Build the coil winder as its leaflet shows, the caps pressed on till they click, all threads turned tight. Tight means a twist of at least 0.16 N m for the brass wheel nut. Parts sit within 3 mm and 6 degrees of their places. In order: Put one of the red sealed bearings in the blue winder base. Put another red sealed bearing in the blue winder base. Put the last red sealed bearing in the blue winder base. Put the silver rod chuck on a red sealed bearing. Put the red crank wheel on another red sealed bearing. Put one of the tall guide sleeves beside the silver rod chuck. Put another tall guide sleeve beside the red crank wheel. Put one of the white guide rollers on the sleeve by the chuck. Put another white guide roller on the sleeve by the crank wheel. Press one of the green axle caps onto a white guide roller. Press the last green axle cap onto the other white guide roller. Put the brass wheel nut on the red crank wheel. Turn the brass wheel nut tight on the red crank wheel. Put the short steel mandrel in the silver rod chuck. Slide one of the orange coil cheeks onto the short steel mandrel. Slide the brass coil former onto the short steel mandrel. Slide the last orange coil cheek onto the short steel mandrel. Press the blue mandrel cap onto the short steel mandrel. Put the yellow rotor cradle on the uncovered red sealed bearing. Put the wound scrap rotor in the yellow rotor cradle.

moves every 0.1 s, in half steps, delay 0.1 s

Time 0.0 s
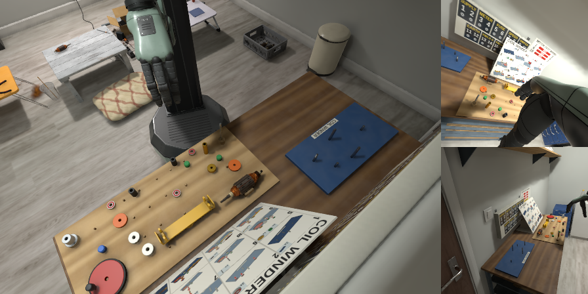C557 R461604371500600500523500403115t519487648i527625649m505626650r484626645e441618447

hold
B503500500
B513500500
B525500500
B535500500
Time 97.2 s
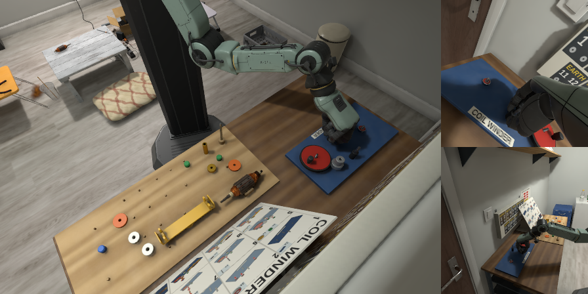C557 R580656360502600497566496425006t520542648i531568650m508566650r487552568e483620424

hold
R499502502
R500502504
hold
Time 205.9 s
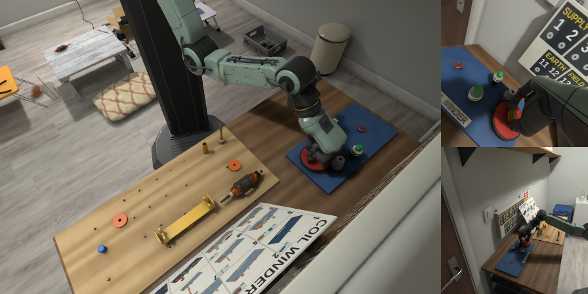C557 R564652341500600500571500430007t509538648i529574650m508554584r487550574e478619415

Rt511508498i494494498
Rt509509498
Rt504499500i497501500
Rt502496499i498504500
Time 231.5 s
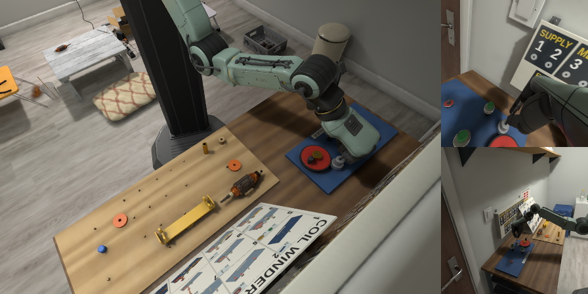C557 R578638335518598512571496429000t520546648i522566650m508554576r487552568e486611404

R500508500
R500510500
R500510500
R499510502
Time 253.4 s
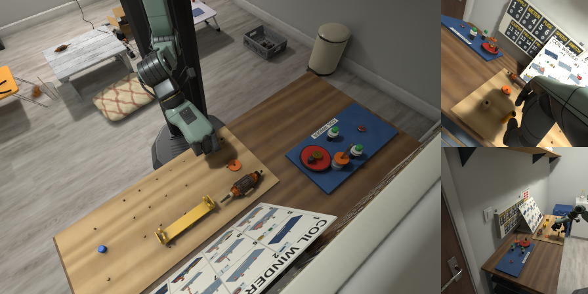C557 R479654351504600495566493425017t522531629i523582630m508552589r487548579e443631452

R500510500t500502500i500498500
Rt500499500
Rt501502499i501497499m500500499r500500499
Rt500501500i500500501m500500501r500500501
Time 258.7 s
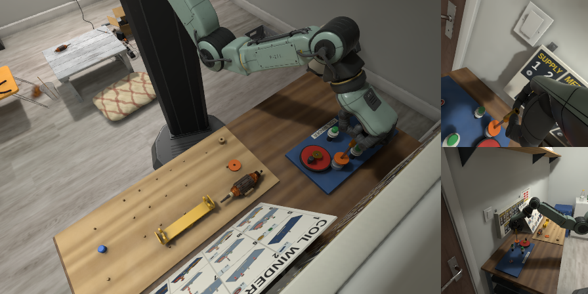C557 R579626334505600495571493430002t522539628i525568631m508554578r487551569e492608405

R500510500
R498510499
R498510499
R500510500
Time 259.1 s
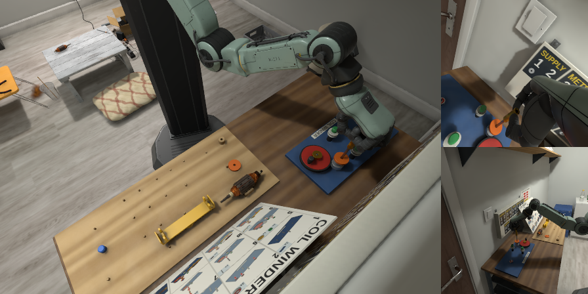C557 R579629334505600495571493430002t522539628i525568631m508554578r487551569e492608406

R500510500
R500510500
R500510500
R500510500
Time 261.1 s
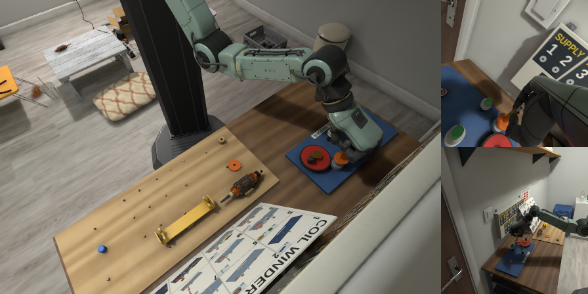C557 R579640334505600495571493430002t523539629i525568631m508554578r487551569e489611408

R498508499
hold
hold
hold
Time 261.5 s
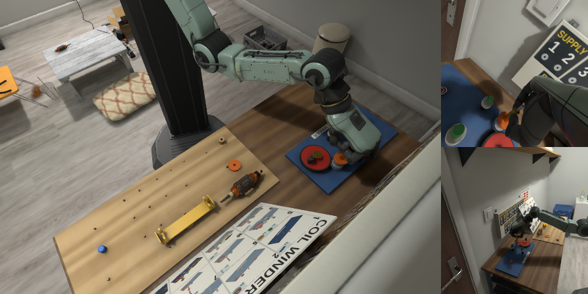C557 R579642334505600495571493430002t523540629i525568631m508554578r487551569e489611408

R500500500t500502499i500498499
Rt500499500i500499500
R500498500i500501500
hold
Rt500499500i500501500
R500498500i500501500
R500486500t500495500i499506500m500500501r500500501
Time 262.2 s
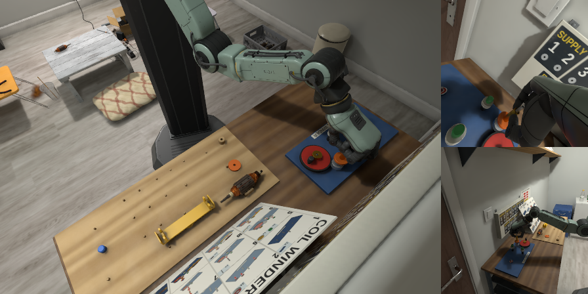C557 R579642334505600495571493430004t523538629i525570631m508554578r487551569e489611408

R498470499t500492500i499510500m500499505r500499505
R494460499t500490500i499512500m500500507r500499507
R484460501500504500500t499490500i498511499m500500507r500499506
R454478503502516501500t500494500m500500506r500499505
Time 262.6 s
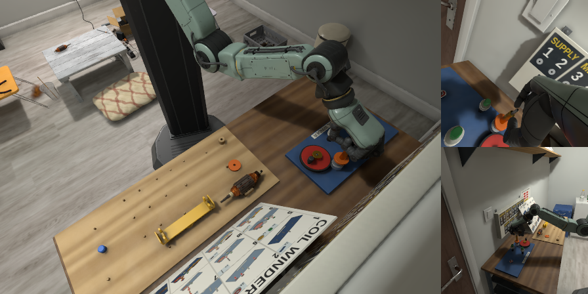C557 R578636334505600495571493430017t523530629i523580631m508553583r487549574e489611408

R423502504501528503500t500499500i499504500
R415514506501534503500
R420518504502536501500r500500501
R428520503504536502500
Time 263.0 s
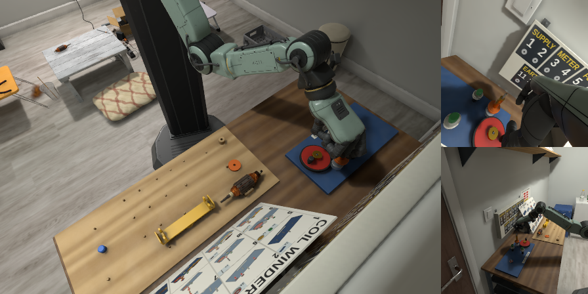C557 R564635335504600495557494418025t522525629i522587631m508553589r487548579e483616412

R434520504503536504500
R437520503503536504500
R437518503503534504500m500500501
R437518503501536503500
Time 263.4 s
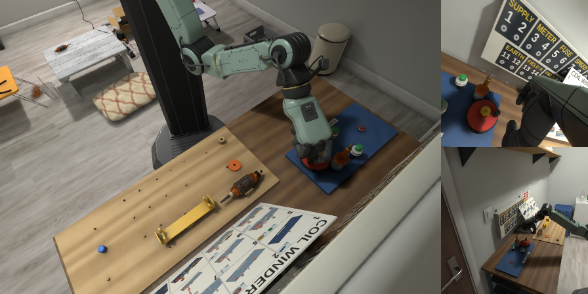C557 R549639336502600496532495405025t522526629i522587631m508553589r487549579e476621418

R438518504501536503500
R438518504504536502500
R437518503504536502500
R437518503502536501500
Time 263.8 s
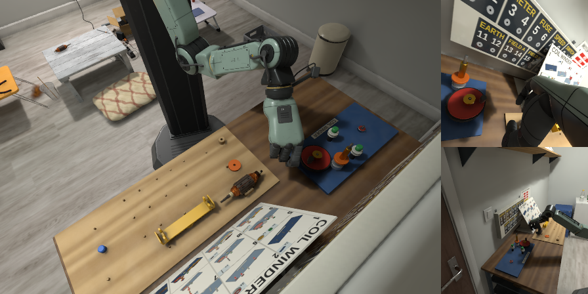C557 R535643337501600497505497400025t522526629i522587631m508553590r487549579e471623421

R435520502502536501500
R430520502502534501500
R428522503503534504500
R428522503504534502500
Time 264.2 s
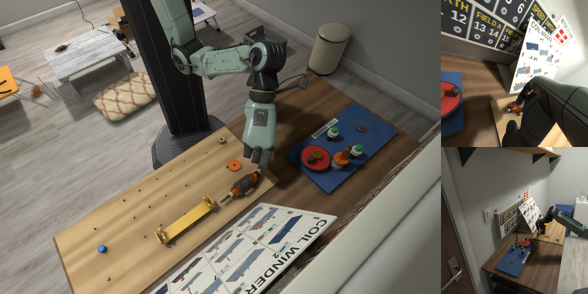C557 R520647338501600498478499402025t522526629i522587631m508553590r487549579e466626425

R429524504502530501500
R443524504501520503500
R459520503501512503500
R480512500500506500500
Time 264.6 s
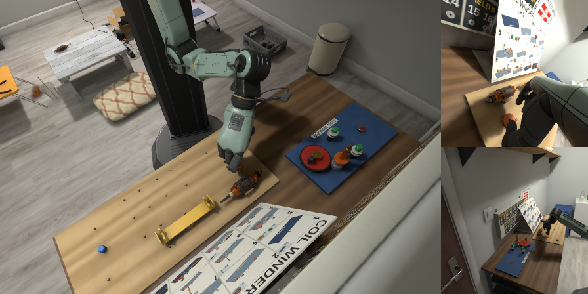C557 R505652339500600500458500409025t522526629i522587631m508553590r487549579e461627428

hold
hold
hold
R499522502
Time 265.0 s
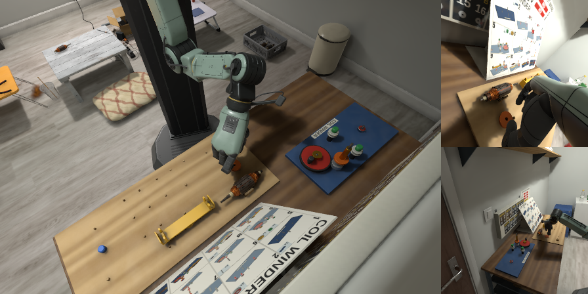C557 R502653339500600500455500410025t522526629i522587631m508553590r487549579e460628429

R498542499
R498542499
R500534500
R500526500
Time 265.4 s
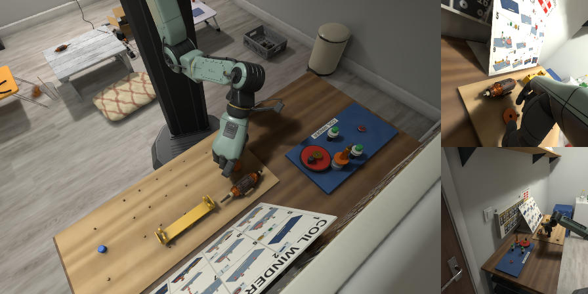C557 R502660339500600500455500410025t522526629i522587631m508553590r487549579e458628430

R500518500
R499510502
hold
R500500500
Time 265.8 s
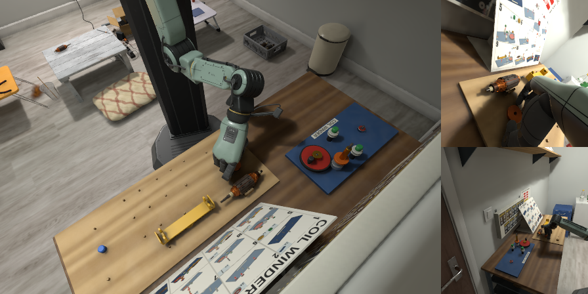C557 R502665339500600500455500410025t522526629i522587631m508553590r487549579e458629431

hold
Rt500502500i500498500
Rt500505500i501495500
Ri501495500
Ri501495500
Rt500498500i500499500
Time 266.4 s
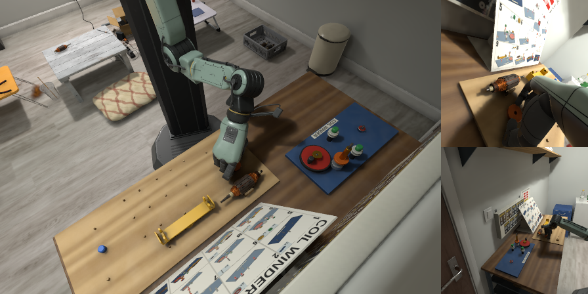C557 R502665339500600500455500410019t522529629i523583631m508553590r487549579e457629431

Rt500500499i500498499m500500498r500500499
R500498500t500502499i500497498m500499496r500500496
R500486500t500504499i500496499
R503470499m500500496r500500496
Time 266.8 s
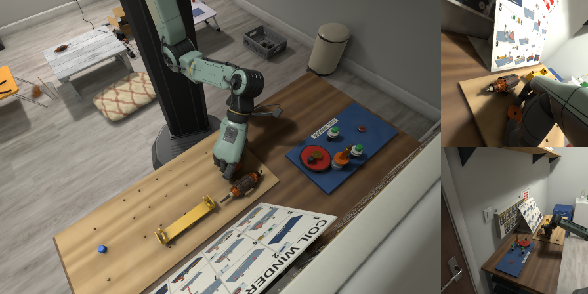C557 R502665339500600500455500410019t522529628i523582630m508553589r487549579e458629431

R518454500500494500500m500500496r500500497
R538446498502488501500m500500496r500500497
R563444497500482500500i501495498m500500496r500501497
R581448496500478500500
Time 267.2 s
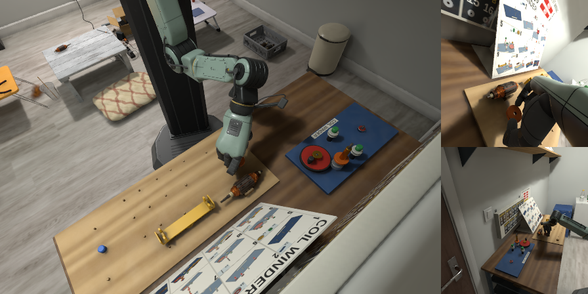C557 R506655338500600500460500408018t522530629i523582631m508552582r487549573e461627428

R590452496502474501500m500501497r500501498
R595456496500472500500
R597460497500470500500m500501498r500501498
R595460496501468498500
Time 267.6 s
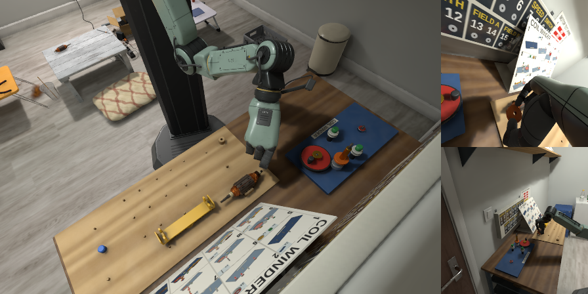C557 R526644338499600500478500402018t522530629i523582631m508553579r487550570e472623421

R595460496501468498500
R595460496501468498500
R595460496499470497500
R595460496499472497500
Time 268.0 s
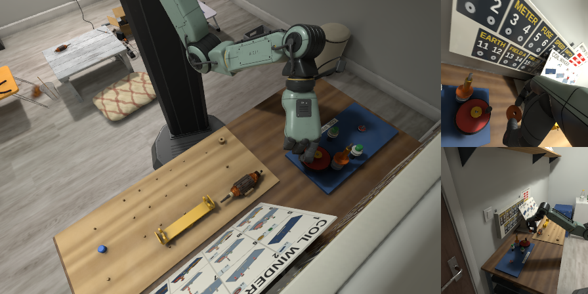C557 R545637337499600501500501400019t522530629i523582631m508554578r487551569e483617415

R597464497499472497500
R593470495499476497500
R579482497501482498500
R561496498501488498500
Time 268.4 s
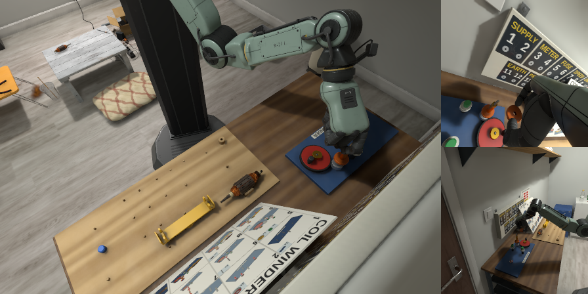C557 R569628336499600500523500403019t522530629i523582631m508554578r487551569e496608410

R537510497499492497500
R516520499
R503516499
hold
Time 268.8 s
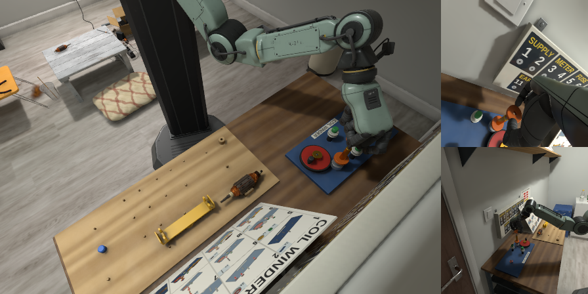C557 R578629335499600500530500405019t522530629i523582631m508554578r487551569e500604408

hold
hold
hold
R501502498
R501506498
